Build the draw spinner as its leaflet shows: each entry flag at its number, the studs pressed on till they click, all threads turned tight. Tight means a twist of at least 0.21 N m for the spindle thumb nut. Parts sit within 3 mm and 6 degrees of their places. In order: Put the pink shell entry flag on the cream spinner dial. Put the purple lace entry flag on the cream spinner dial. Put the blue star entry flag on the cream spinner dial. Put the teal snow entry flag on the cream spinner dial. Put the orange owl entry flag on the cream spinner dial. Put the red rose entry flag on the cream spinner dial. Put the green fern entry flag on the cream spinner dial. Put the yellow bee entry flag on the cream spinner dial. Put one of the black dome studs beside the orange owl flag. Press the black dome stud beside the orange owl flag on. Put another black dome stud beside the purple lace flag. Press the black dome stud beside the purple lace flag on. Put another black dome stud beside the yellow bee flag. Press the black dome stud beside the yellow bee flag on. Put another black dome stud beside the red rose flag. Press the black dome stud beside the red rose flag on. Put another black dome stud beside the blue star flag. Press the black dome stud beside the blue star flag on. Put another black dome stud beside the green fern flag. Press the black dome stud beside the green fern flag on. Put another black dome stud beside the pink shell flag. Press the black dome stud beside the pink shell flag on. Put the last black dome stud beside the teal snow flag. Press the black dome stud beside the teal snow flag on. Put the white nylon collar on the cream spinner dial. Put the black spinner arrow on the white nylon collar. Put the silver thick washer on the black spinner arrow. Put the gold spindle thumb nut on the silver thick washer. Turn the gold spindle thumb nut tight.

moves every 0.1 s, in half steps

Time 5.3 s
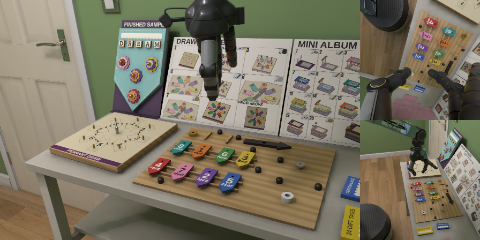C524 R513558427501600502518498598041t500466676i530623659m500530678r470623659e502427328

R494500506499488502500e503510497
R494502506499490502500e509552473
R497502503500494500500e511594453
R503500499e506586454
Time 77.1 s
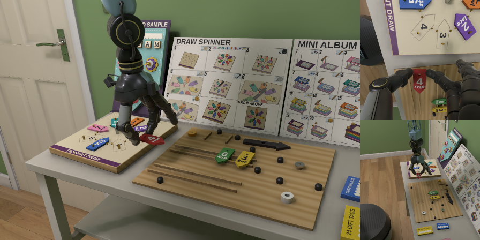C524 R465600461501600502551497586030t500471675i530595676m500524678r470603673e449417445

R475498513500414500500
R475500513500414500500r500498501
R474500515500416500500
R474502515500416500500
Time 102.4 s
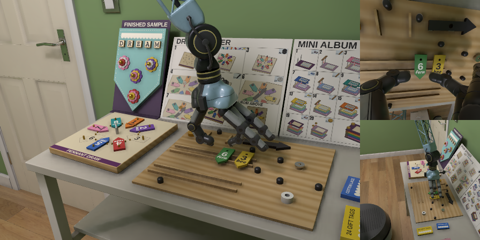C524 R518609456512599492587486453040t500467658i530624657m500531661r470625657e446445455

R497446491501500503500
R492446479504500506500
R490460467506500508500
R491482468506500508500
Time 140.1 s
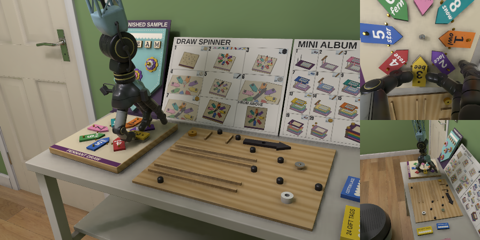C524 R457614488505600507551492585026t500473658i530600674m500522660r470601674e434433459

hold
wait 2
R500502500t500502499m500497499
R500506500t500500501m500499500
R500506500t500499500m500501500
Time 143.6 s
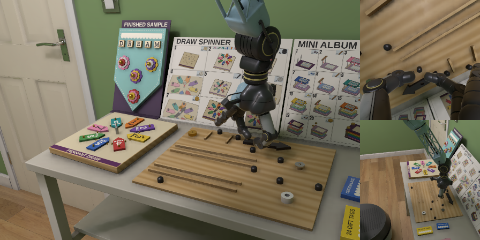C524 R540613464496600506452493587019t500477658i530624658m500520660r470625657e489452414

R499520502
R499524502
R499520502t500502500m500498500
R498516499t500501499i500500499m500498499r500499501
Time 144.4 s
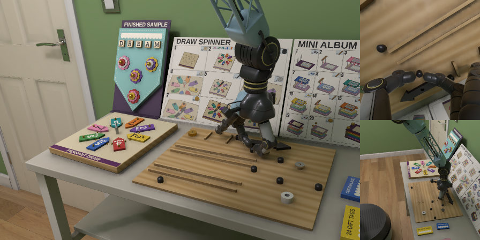C524 R540619464496600506452493587015t500478658i530621660m500517659r470623659e489458414

Rt500504500m500497500
R500502500t500505500m500496500r500502498
Rm500495500
Rt500504500m500496500
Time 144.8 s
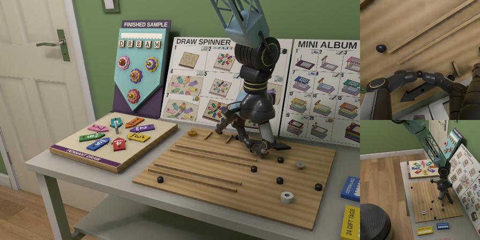C524 R540620464496600506452493587009t500482658i530624657m500514660r470624657e489458414

Rt500499500m500499500
Rt500500499i500495504m500497498r500496503
Ri500493506r500495504
Rt500502499i500492506m500496498r500495505
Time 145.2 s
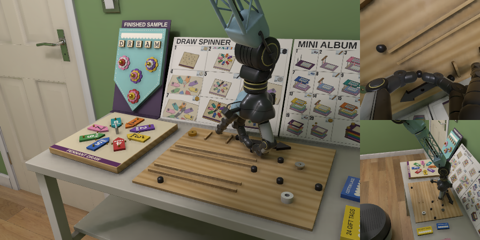C524 R540620464497600506452493587009t500482658i530620661m500514660r470621660e489458414

Ri500493505m500497499r500496504
Ri500493505r500494505
R500496500r500494505
R498484499r500495504
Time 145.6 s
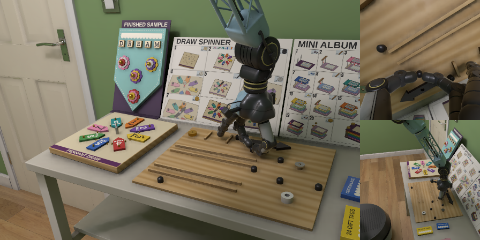C524 R540619464496600506452493587008t500482658i530613666m500514660r470616664e489458414

R495466503
R479444514500498500500i500499501r500500499
R457432528500496500500
R428440548500494500500i500499501r500499500e461424542
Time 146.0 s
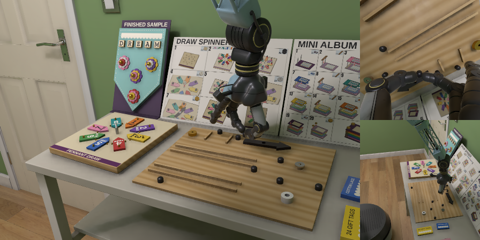C524 R533607468497600507450493586008t500482658i530611667m500514660r470614665e487446416

R404460564500492500500r500497502
R390482574497490501500
R390494574497490501500
R390500574500490500500
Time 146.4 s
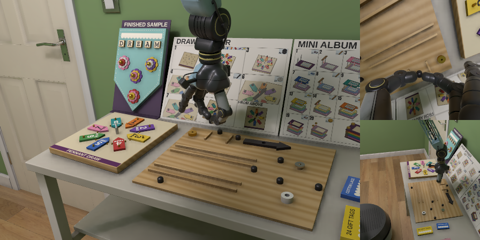C524 R510603484497600506444493583008t500482658i530611668m500514660r470611668e475437429

R388500573500490500500
R388500575499490502500
R389500576499490502500
R390500574500490500500
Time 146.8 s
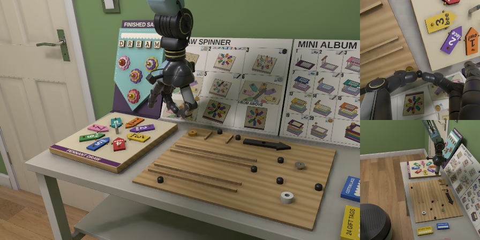C524 R486604499496600505438493578008t500482658i530611668m500514660r470610668e462435442

R390498574500490500500
R388500575502490501500
R392504575502492501500
R403514566500492500500e428520548
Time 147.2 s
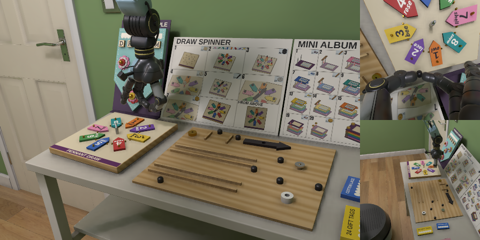C524 R462604515496600505433493574008t500482658i530611668m500514660r470610668e446436453

R420524554500492500500e438530541
R447532533
R474528515
R492518504
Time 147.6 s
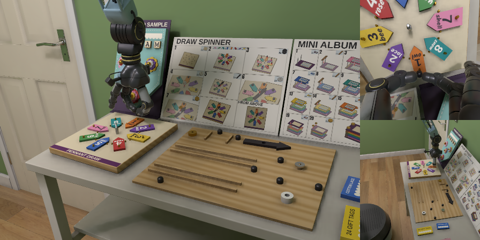C524 R452610521496600505431493572008t500482658i530611668m500514660r470610668e436442459

hold
hold
hold
hold
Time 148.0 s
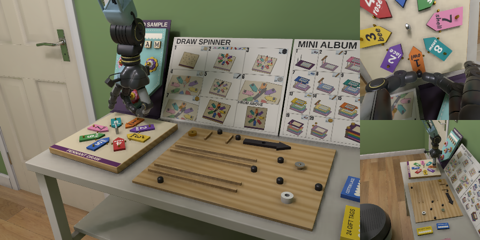C524 R452610521495600505431493572008t500482658i530611668m500514660r470610668e436443459

hold
hold
R500502500
R500504500
R500508500
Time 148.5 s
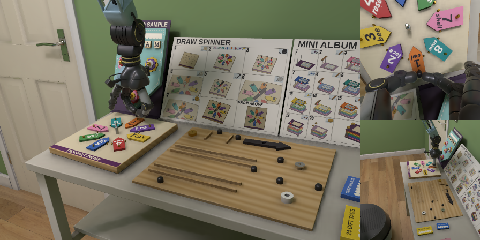C524 R452611521495600505431493572008t500482658i530611668m500514660r470610668e437443459

R500508500
R500510500
R500510500
R500508500
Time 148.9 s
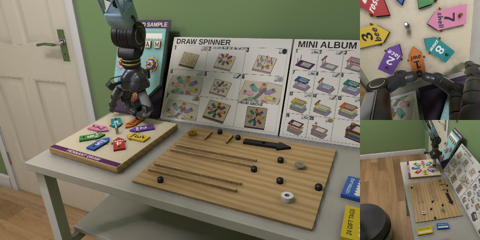C524 R452613521495600505431493572008t500482658i530611668m500514660r470610668e437445460

R500504500
R500502500
hold
hold
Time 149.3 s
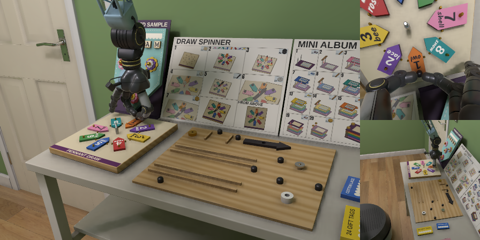C524 R452614521495600505431493572008t500482658i530611668m500514660r470610668e437446460

R500500500t500501500m500498499
R500498500t500500501m500499500
R500488500t500499500m500501500
R497480501
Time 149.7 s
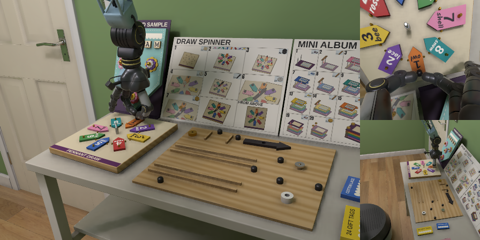C524 R452612522496600505431493572009t500482658i530611668m500514660r470610668e437445460

R486482517t500498500i500503498m500504500r500503498
R471494531t500495500i500508494m500506500r500508494
R465502537t500497500i500510492r500511492
R471506531i500510492r500510493
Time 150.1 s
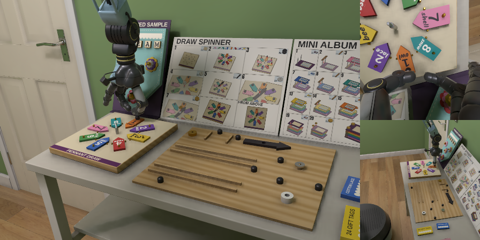C524 R446611528495600505431493572018t500478658i530619662m500519660r470619661e432445461

R484512518r500507495
R496518505i500504497
R500522500i500502498r500501499
R500528500r500501499
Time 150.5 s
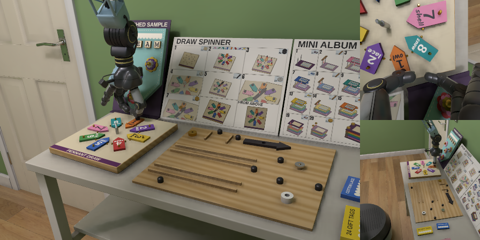C524 R445613529496600505431494572018t500479657i530624658m500520660r470623659e430448463

R498534499t500499501
R498542499501498503500
R498544499t500498503
R497546501
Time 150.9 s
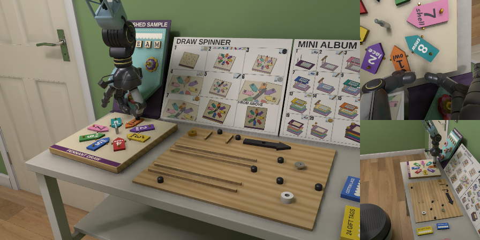C524 R445614529499600502431497573018t500479655i530624657m500520660r470623659e427450464

Rt500498505
R498546499
Rt500498506
Rt500498507
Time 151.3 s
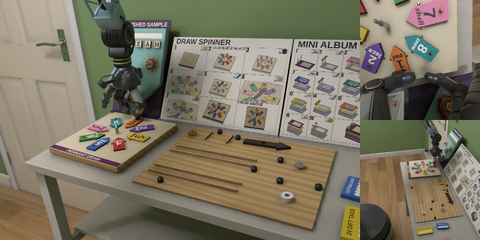C524 R445614529500600502432499573018t500478655i530624657m500520660r470623659e425451465

hold
R498548499t500498508
R499552497
hold
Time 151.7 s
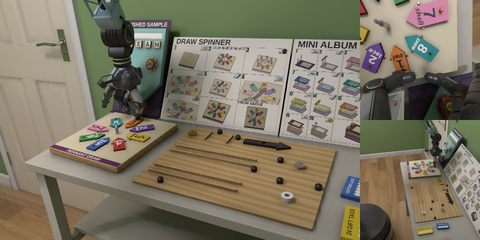C524 R445614529501600501432499573018t500479656i530624657m500520660r470623659e425451465

Rt500497508
hold
Rt500496508
R498550499
R498538499t500495507
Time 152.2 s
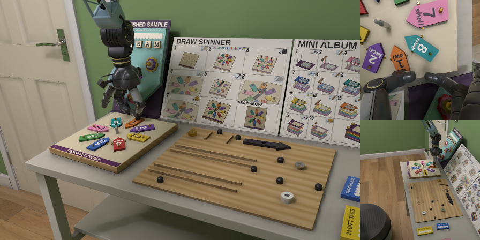C524 R445614529501600501432499573018t500479658i530624657m500520660r470623659e424450465

R499522497
R501506498
R501490496
R507476492
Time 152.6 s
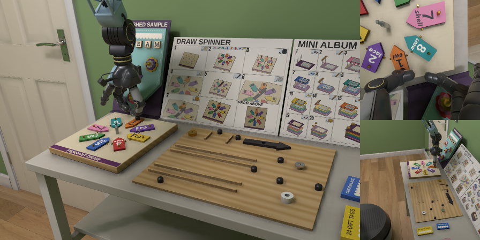C524 R445612529497600503431496572021t500475663i530624657m500520660r470623659e428448464

R513468485t500499499
R531464468503498503500t500502496
R551468445501496503500t500503495
R574476425499494502500t500502496
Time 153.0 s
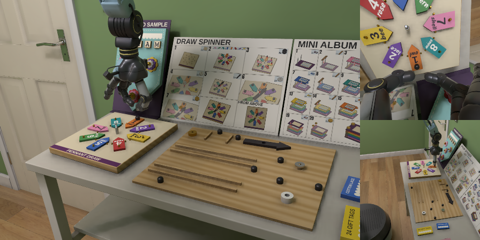C524 R453604521496600505429493571020t500477660i530624657m500520660r470623659e436438459

R587488412499494502500
R591498407499494502500
R591500407500494500500
R591502405500494500500e570488447
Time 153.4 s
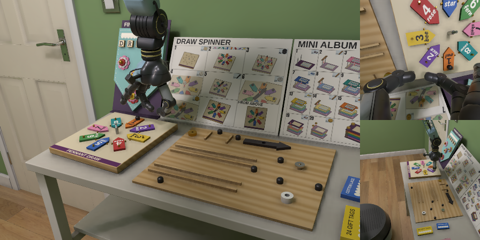C524 R471603504495600505427493568019t500477658i530624657m500520660r470623659e453433447

R591502405500492500500e568492444
R591502407498494499500e574494433
R593500408498494499500e573496431
R591500405500494500500e566496431
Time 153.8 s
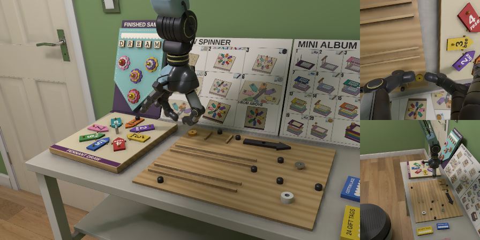C524 R493603481495600505423493563019t500477658i530624657m500520660r470623659e469431434

R591500407500494500500e565502428
R591502407500494500500
R591500407500494500500
R591500405498494499500
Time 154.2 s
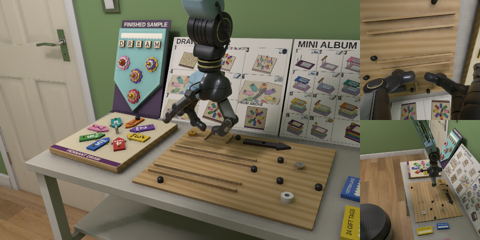C524 R513603461494600505420493559019t500477658i530624657m500520660r470623659e483431417

R591500407498494499500
R588502409500494500500
R591502407500494500500
R589506405500494500500
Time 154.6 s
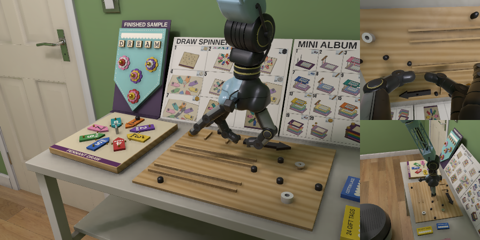C524 R533604441494600504417493555019t500477658i530624657m500520660r470623659e494434399

R588510411501494498500
R575526423
R559540439500496500500
R534542465
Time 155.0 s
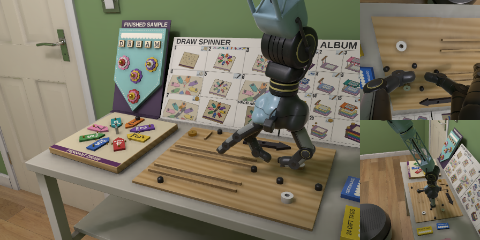C524 R548610426493600504415492552019t500477658i530624657m500520660r470623659e502443384

R516534484
R503520499499500497500
hold
R497500501
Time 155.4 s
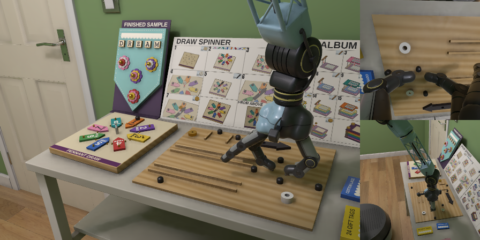C524 R549614425494600504415493552019t500477658i530624657m500520660r470623659e502448383

hold
hold
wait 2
R500510500
R501520498e499518508
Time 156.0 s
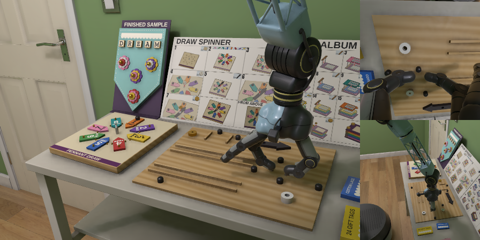C524 R549614425494600504415493552019t500477658i530624657m500520660r470623659e502448383

R500524500
R502520501t500501500m500498500
R501516498t500501499m500498499
R499510497t500502499i500496504m500497499r500499501
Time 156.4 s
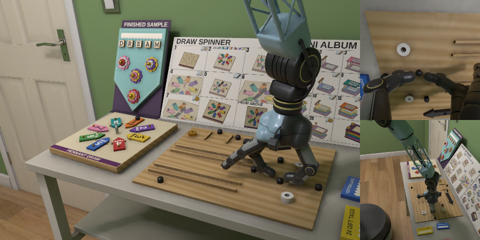C524 R549618425494600504415493552018t500478658i530624657m500519660r470623659e502452385

R500504500t500503500i500501500m500497500r500502498
Rt500504500m500495500
R500500500t500504500
Rt500504500m500495500
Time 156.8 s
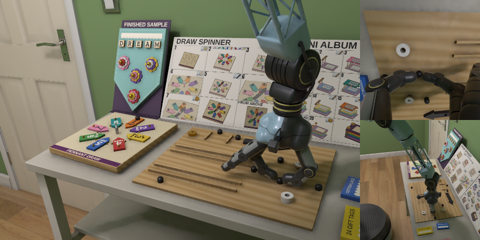C524 R549619425494600504415493552010t500481658i530624658m500514660r470622659e502453385

Rt500504500m500495500
R500500500t500500499i500501499m500498499r500502498
R500498500i500498501m500497498r500499500
R499486502i500496503r500498502
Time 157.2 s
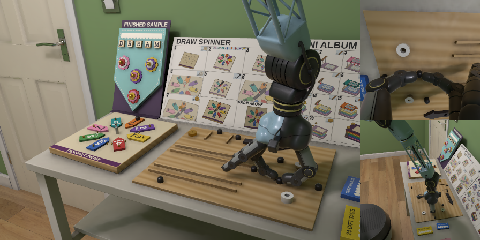C524 R549619425494600504415493552008t500482658i530622660m500513660r470621661e502453385

R496468505t500503499i500497503m500496498r500498502
R482446517i500499500r500499500
R464434535
R439442558i500499500r500499501
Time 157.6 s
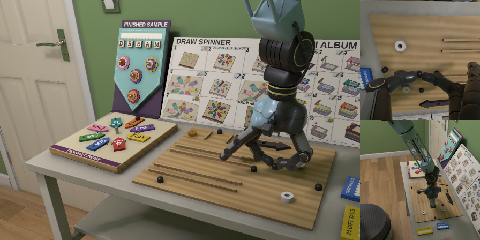C524 R545609429495600504415493552008t500482658i530616664m500513660r470617664e500442387

R418460579499500502500i500495504r500494504
R406480590
R405492591i500495503r500498502
R405500591i500498501r500498501
